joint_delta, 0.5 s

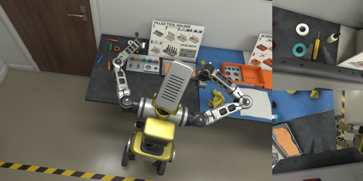R joints 110 59 -84 123 111 -103 -30, 337 -221 182, 0 0 -100, -99 -11 0, 25. L joints 91 30 -100 53 -104 53 37, 708 281 53, 57 7 -82, 11 -99 0, 30. Torso joints 305. Base. Camera -487 112 1387, 49 6 -87, 22 -97 6

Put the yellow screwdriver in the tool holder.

L467467505432507472473500 B500500500
